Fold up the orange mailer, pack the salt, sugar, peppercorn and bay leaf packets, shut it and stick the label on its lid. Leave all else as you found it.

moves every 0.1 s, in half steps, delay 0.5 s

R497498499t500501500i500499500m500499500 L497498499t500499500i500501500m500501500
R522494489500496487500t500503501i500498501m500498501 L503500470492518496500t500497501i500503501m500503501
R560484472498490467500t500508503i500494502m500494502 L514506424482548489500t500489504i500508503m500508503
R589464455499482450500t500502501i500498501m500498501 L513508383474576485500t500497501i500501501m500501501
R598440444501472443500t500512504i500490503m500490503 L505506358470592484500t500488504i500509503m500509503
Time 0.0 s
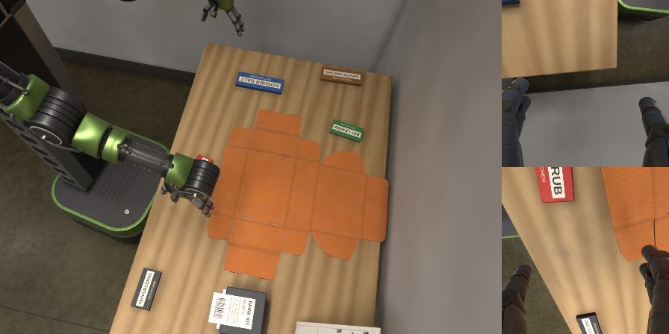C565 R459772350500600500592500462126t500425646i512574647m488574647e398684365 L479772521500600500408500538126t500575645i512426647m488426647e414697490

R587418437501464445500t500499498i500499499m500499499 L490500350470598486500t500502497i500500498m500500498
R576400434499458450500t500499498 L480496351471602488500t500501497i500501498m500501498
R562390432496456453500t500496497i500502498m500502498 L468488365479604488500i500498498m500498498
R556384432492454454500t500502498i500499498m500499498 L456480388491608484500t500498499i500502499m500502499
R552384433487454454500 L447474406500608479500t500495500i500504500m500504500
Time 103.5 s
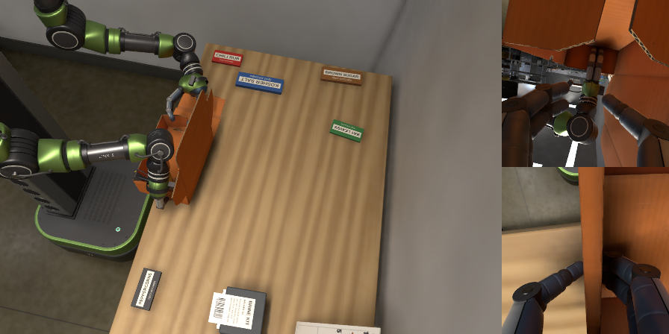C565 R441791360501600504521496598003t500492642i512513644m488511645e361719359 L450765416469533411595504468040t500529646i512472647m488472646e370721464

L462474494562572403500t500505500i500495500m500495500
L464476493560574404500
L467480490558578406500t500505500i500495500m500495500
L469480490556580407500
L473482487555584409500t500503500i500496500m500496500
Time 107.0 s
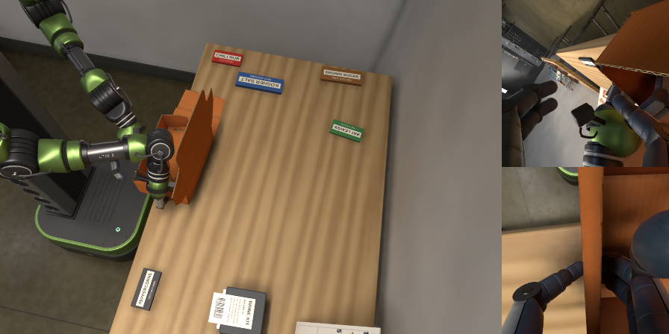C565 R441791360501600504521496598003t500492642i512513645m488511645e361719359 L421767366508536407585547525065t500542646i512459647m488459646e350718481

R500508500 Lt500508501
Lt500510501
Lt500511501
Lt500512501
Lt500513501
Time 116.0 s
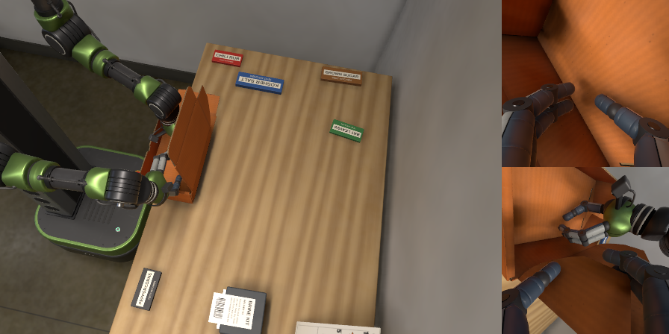C565 R452758371526555579474425561054t500462645i512527646m488538647e349720353 L455790395534579450457561567024t500520644i512479646m488479647e373720457

Rt500512498m500480498
Rt500513498i500497500
Rt500514498m500479498
R507500503t500515498i500498500m500478498
R478500501501492487500t500515497i500498499
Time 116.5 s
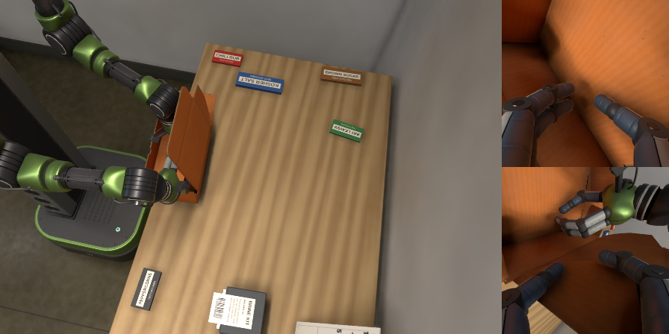C565 R458759372525555580479423560049t500466644i512523645m488541646e356720352 L456790395535579449458561567023t500519644i512479646m488479647e373720457

R445500493500488482500t500516496i500497499m500477497 Lt500536504
R425500475496484472500t500516496i500495499m500476497
R417504452493480467500t500508499i500497500m500482498
R420506429494480469500t500502501i500501501m500489499
R426506419494482473500t500497502i500504502m500495500
R446506438t500499501i500502501m500496500
R470504465498494490500t500493502i500510502m500506501
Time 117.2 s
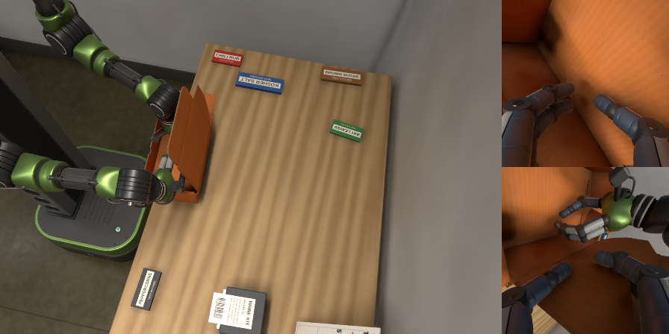C565 R453758372525554580474424560032t500476643i512518644m488532646e352720353 L456790395534579449457561567022t500519644i512479646m488479647e373720457

Rt500490502i500513502m500510502
Rm500510501
hold
hold
hold
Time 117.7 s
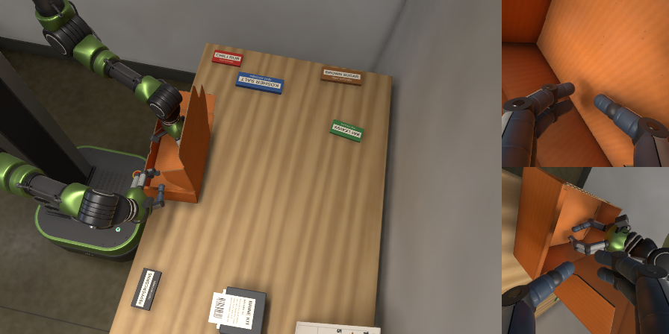C565 R439759359526553581455433559024t500478644i512519645m488521645e337721357 L456790395534579449457561567023t500519644i512479646m488479647e373720457

Rt500499500
R500500500
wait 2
R500500502500510508500t500503500i500498500m500498500 L490512502
R499500506499522516500t500509498i500492498m500493499 L494496501
R498500511497534527500t500505500i500495500m500495500 L500482498
R495498517497542533500t500504499i500496499 L498466502t500533502
R495500524496548538500t500512497i500490498m500490498 L489434517500498502500
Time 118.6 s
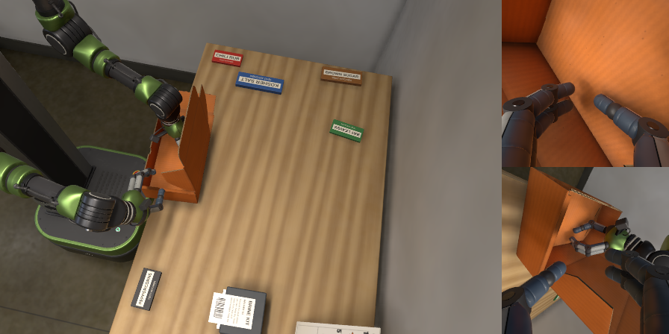C565 R438759358526553581454433559046t500468646i512531647m488531646e336721357 L456790395534579449457561567022t500519644i512479646m488479647e373720457

R496502531496554540500t500504500i500496500m500496500 L476402534500494500500t500518500
R501506543496556538500t500500501i500500501m500499500 L469376547498492498500t500495500
R509508555498560537500t500504500i500496500m500496500 L464372561t500475499
R524512575498570537500t500499501i500500501m500500501 L461398588491506496500t500473498
R541516590498580541500t500505499i500495499m500496499 L462432614484520493500t500480497
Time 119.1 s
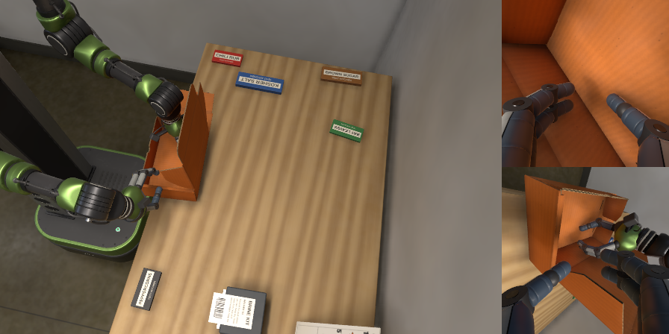C565 R438760359532558575476429566034t500474645i512526646m488526646e335721357 L456786394533580450457560567044t500540648i512479646m488479647e374720457

R552534593498580541500t500497501i500501501m500501501 L463464638480532490500t500490498
R559554586498572537500 L465482648477538488500
R555584556497550525500 L468494652477538486500
R545608528 L470506649477536486500
R532616506 L479526645477528488500
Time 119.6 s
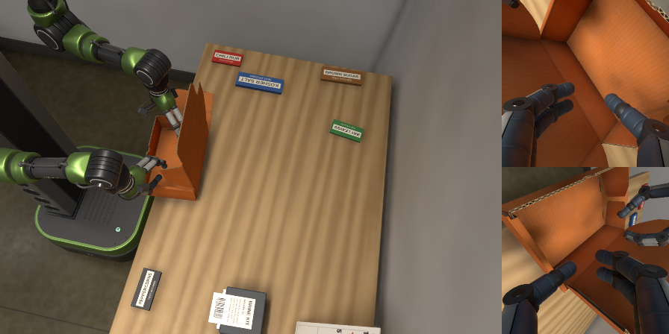C565 R439761368542569560519429568022t500481644i512520646m488520646e334720355 L451765404535579449455561565036t500533647i512479646m488479647e365721463

R522608497 L490550639477522488500
R511590496 L501570635476516491500
R505570497 L506584629476512493500
R500544498 L507600613478508494500
L505610595482506493500
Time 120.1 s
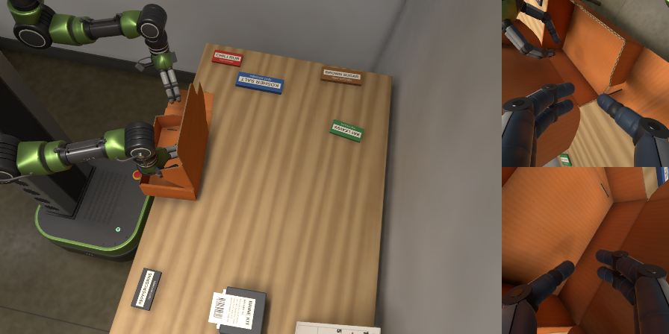C565 R451776382547580538562440551025t500478645i512521647m488521647e350720356 L444761435524565428478576561027t500523646i512479646m488479647e349720463

Rt500493503 L504606567489502496500
Rt500490504 L503590544
Rt500487505 L502572520500500500500
Rt500485505 L500560502
Rt500484506 L498544480
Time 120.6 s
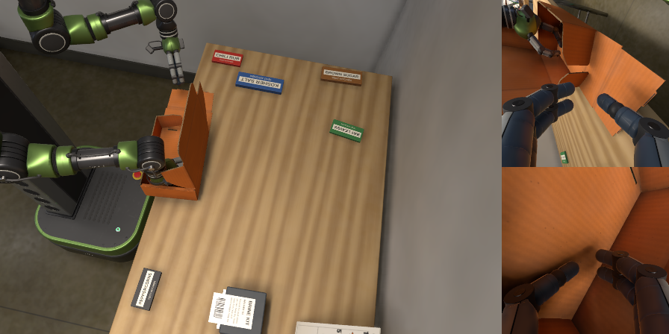C565 R454791382547580538562440550019t500485643i512521647m488521647e355720357 L444776461519550416488586549027t500523646i512479646m488479647e358720460

Rt500482506 L494528460
Rt500481506 L493510446
Rt500480505 L493498444
Rt500478505 L495494458
Rt500477505
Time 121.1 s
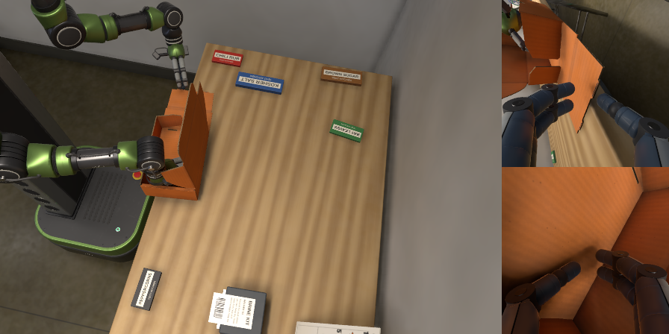C565 R454791382547580537562440551018t500486643i512521647m488521647e355720357 L445793468519546414490589545027t500523646i512479646m488479647e368721465

Rt500476505
Rt500475505
Rt500474505
Rt500473505
Rt500472505 L496484503500502500500
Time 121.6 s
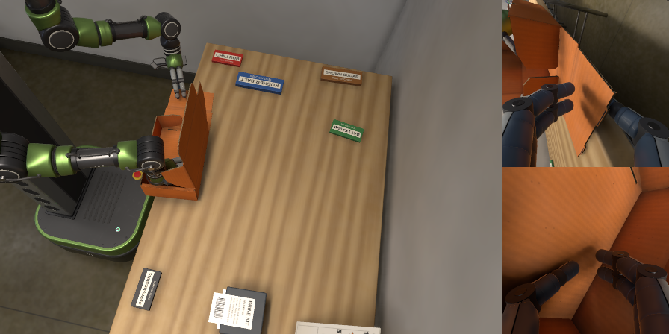C565 R454791382547580538562440551020t500484644i512521647m488521647e355720357 L444795459519547414490588546027t500523646i512479646m488479647e364721463

Rt500472505 L491456508502504500500
Rt500471505 L493426506504512501500
Rt500470504 L501404494506520501500
Rt500470504 L515390474504528501500
Rt500469504 L527382454502532502500t500499500
Rt500469504 L533384434500534500500
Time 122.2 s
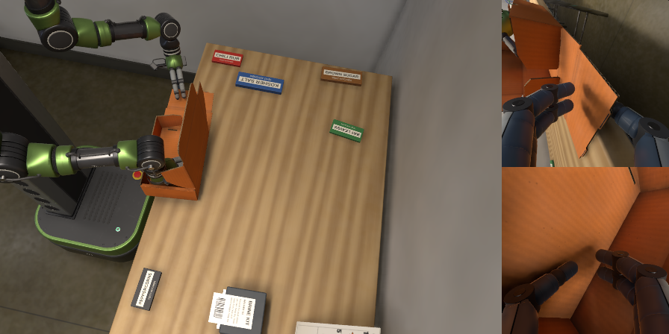C565 R454790382547580538562440550021t500482644i512521647m488521647e355720357 L443794458519547414490588546027t500523646i512479646m488479647e363721462

Rt500468504 L536392417496534501500t500497499
Rt500468503 L537406402494530499500
Rt500468503 L536420390490526500500t500496499
Rt500467503 L534438381488520500500
L528456378486512503500t500499500
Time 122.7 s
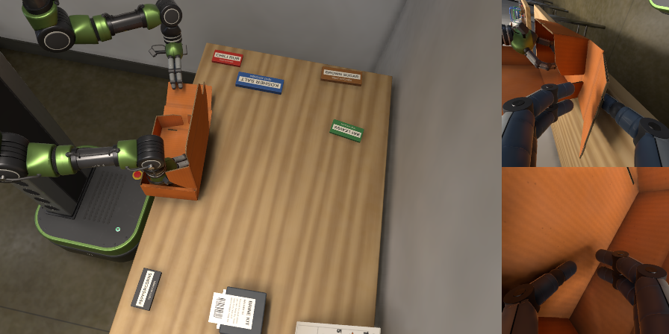C565 R454790382547580538562439550023t500481645i512521647m488521647e355720357 L444776456508550414496587550028t500524646i512479646m488479647e362721462

R493524497t500467503 L522474381486504503500t500501500
L514490389486500503500
L508504409488498502500
Rt500466503 L503512434490496502500
L499524465492494502500
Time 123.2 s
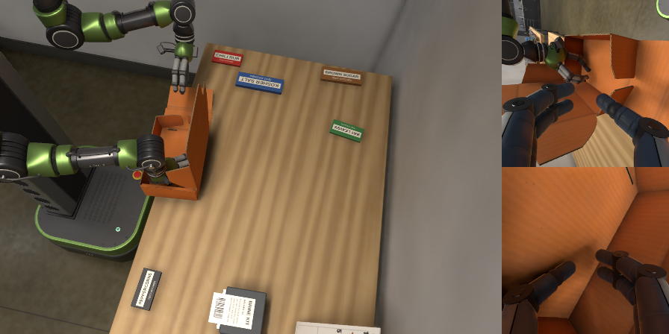C565 R454790382547580538562439550024t500480645i512521647m488521647e355720357 L451757437490547412506588547025t500521645i512479646m488479647e371720464

Rt500465502 L495534495494494499500
L489544515502494498500
L487548525511496492500
L486544521526496486500t500503500i500497500m500497500
L486532509545498480500
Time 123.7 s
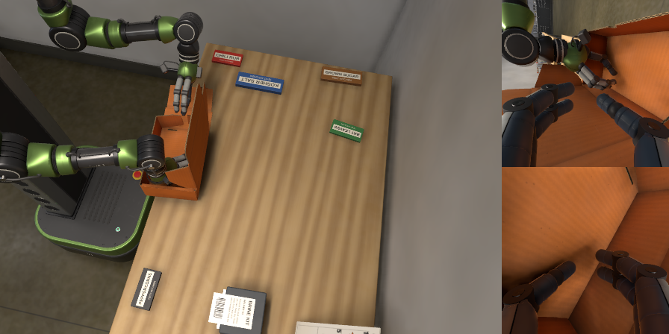C565 R454790382547579538562439550024t500480645i512521647m488521647e355720357 L454754416487540409505592539026t500522645i512479646m488479647e374720463

L489520496559496478500t500505500i500495500m500495500
L492514489567494476500
L498510488566492474500t500505500i500495500m500495500
L500510490566490474500i500496500
L500508490564490474500t500505500i500494500m500495500
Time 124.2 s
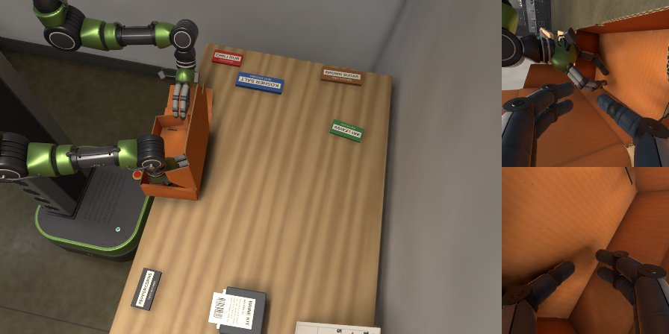C565 R455789382548579538561439550025t500479645i512521647m488521647e355720357 L452762418492543410507590542027t500523645i512479646m488478647e369721463

L498508490560488475500i500496500
Rt500467503 L498508490556488476500t500505500i500494500m500494500
L496508491552488477500i500496500m500496500
L496510493547488482500t500506500i500495500m500494500
L496512493542488487500t500504500i500496500m500496500
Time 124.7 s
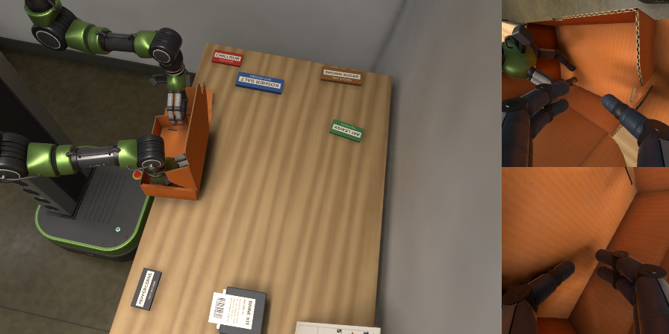C565 R455789382548579538561439550025t500479645i512521647m488521647e355720357 L450767417505577436517562577040t500529645i512472646m488472647e363721463

L499514494536490495500t500506500i500494500m500494500
L499520496529492500500i500496500m500496500
L501530496520496506500
L503542495509498514500
L504550497500500520500t500499500m500501500
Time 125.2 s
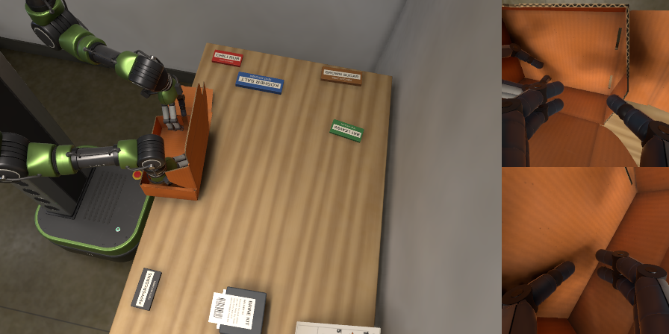C565 R455789382548579538561439550025t500479645i512521647m488521647e355720357 L450769417523593472517524596052t500535645i512466646m488466647e364721463

L504552499495502524500t500499500m500501500
L503548504495502524500t500497500i500502500m500502500
L503540505497500523500t500489499i500509499m500508499
L503534505500500520500t500495500i500505500m500505500
L503530505503500516500t500491499i500507499m500508499
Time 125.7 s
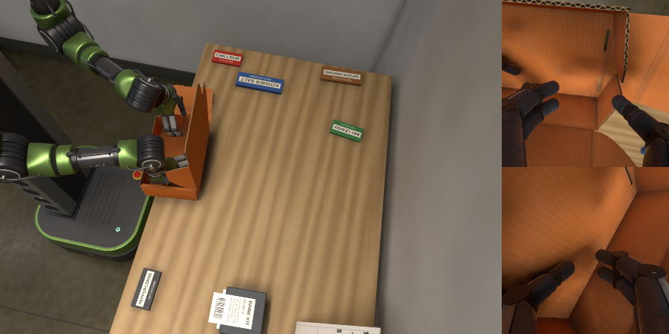C565 R455789382548579538561439550025t500479645i512521647m488521647e355720357 L450774416524597491512506599063t500541645i512461646m488461647e369721459

L503526505506500511500t500499501i500502501m500502501
L503524505506500509500t500494500i500505500m500505500
L503520505508500507500t500486497i500511498m500510498
L503516505508500507500t500477492i500518495m500518495
L501514506507500505500t500478492i500518495m500518495
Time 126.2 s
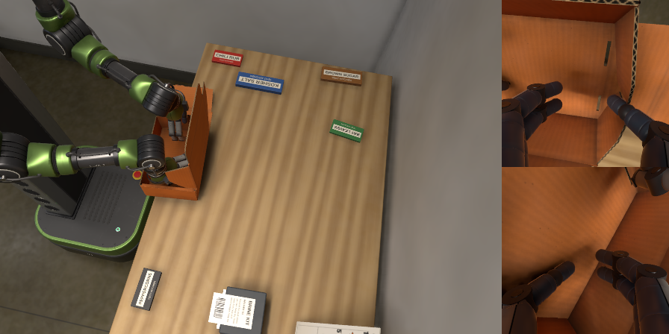C565 R455789382548579538561439550025t500479645i512521647m488521647e355720357 L450783417508599489511510599050t500533645i512466646m488466646e374720456

L501510506507500503500t500508503i500497502m500497502
L501508506t500507506i500497504m500498504
L501506506t500507506i500497504m500497504
L501504506t500499502
L502502508t500497500i500504500m500505500
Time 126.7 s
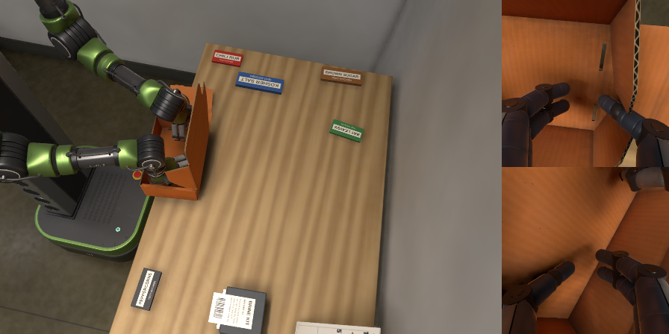C565 R455789382548579538561439550025t500479645i512521647m488521647e355720357 L450788418501600493510507599025t500519642i512477644m488477645e378719453

L502502508t500496500i500505500m500505500
L502500508t500496500i500505500m500505500
L501500506t500496500i500505500m500505500
Rt500468503 L501500506t500496500i500505500m500505500
L502500508t500496500i500505500m500505500
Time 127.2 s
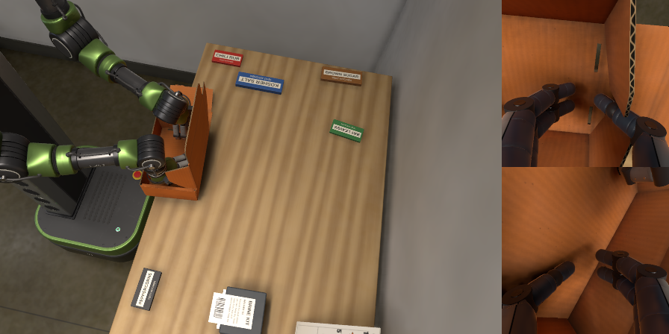C565 R455789382548579538561439550025t500479645i512521647m488521647e355720357 L450789420500600496510504599020t500519645i512481647m488481647e379719453

L502500508t500496500i500505500m500505500
Lt500496500i500505500m500505500
Lt500496500i500505500m500505500
L502500498t500496500i500505500m500504500
L502500498t500497499i500503499m500503499
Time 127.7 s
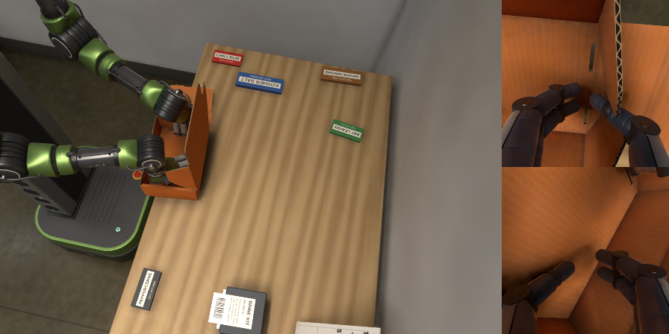C565 R455789382548579538561439550025t500479645i512521647m488521647e355720357 L450789421500600496510504599009t500513645i512487646m488488647e378719453

Lt500488494i500510495m500510495
Lt500478487i500517491m500518490
Lt500476485i500519490m500520489
Lt500484491i500513494m500514493
Lt500492496i500507497m500508497
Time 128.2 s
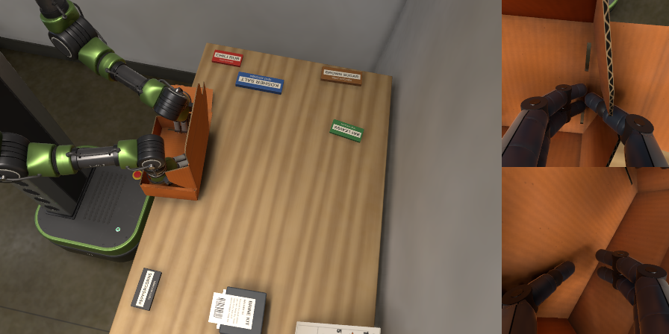C565 R455789382548579538561439550025t500479645i512521647m488521647e355720357 L451789422500600496510504599000t500507645i512494647m488494647e378719454

Lt500498499i500502499m500502499
Lt500503502i500498501m500498501
Lt500503501
L502496500
L501472504i500499500
L502444508
L502420512t500502500i500497500m500498500
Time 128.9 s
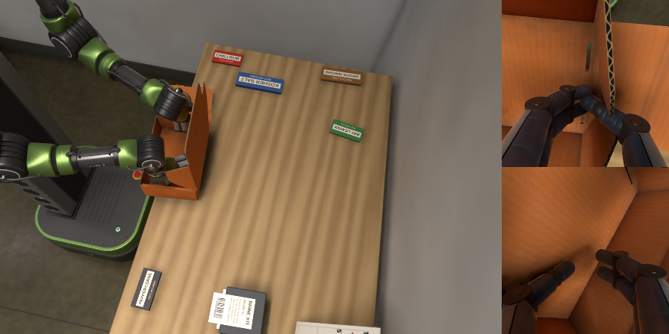C565 R455789382548579538561439550025t500479645i512521647m488521647e355720357 L451789422500600496510504599000t500503643i512498645m488498645e378719454

L503412514494502501500t500505501i500495501m500494501
L505414525469506500500t500510501i500490501m500489501
L512424538440514496500t500507502i500493501m500492501
L518448549416522489500t500509501i500491500m500491500
L521476553406528481500t500505500i500495500m500495500
